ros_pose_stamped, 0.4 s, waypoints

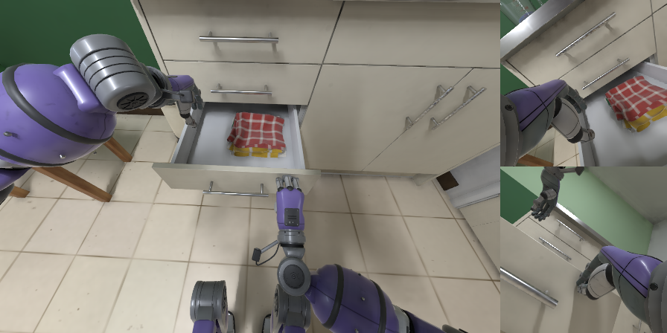R 467 -73 561, 89 0 -46, 46 1 89, 0, tips 14 41 123, 21 49 125, 4 49 125, -12 51 122. L 587 166 692, 17 -5 -98, -99 1 -17, 43, tips 15 -17 125, 21 -76 125, 4 -76 126, -12 -77 122. Base. Head 3 57. Camera 241 4 988, 54 3 -84, 5 -100 0
right_pose: {position: {x: 0.4665, y: -0.0725, z: 0.5610}, orientation: {x: 0.599, y: 0.609, z: 0.366, w: 0.369}}
right_gripper: {position: 0.0000}
right_thumb: {thumb_x: 0.0140, thumb_y: 0.0407, thumb_z: 0.1234}
right_index: {index_x: 0.0214, index_y: 0.0493, index_z: 0.1247}
right_middle: {middle_x: 0.0044, middle_y: 0.0494, middle_z: 0.1250}
right_ring: {ring_x: -0.0123, ring_y: 0.0507, ring_z: 0.1219}
left_pose: {position: {x: 0.5874, y: 0.1659, z: 0.6924}, orientation: {x: -0.700, y: 0.708, z: -0.077, w: 0.045}}
left_gripper: {position: 0.0434}
left_thumb: {thumb_x: 0.0147, thumb_y: -0.0174, thumb_z: 0.1245}
left_index: {index_x: 0.0209, index_y: -0.0759, index_z: 0.1255}
left_middle: {middle_x: 0.0041, middle_y: -0.0758, middle_z: 0.1256}
left_ring: {ring_x: -0.0123, ring_y: -0.0767, ring_z: 0.1220}
base: {forward: 0.0000, left: 0.0000, turn_left: 0.000}
head: {pan: 0.051, tilt: 1.001}

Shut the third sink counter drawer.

right_pose: {position: {x: 0.5169, y: -0.0731, z: 0.5610}, orientation: {x: 0.597, y: 0.608, z: 0.369, w: 0.372}}
right_thumb: {thumb_x: 0.0147, thumb_y: 0.0446, thumb_z: 0.1223}
right_index: {index_x: 0.0214, index_y: 0.0503, index_z: 0.1257}
right_middle: {middle_x: 0.0045, middle_y: 0.0492, middle_z: 0.1250}
left_pose: {position: {x: 0.5877, y: 0.1658, z: 0.6922}, orientation: {x: -0.700, y: 0.708, z: -0.077, w: 0.045}}
left_gripper: {position: 0.0437}
left_thumb: {thumb_x: 0.0145, thumb_y: -0.0174, thumb_z: 0.1246}
left_index: {index_x: 0.0208, index_y: -0.0757, index_z: 0.1260}
left_middle: {middle_x: 0.0041, middle_y: -0.0765, middle_z: 0.1257}
left_ring: {ring_x: -0.0123, ring_y: -0.0766, ring_z: 0.1220}
base: {forward: -0.0001, left: 0.0000, turn_left: 0.000}
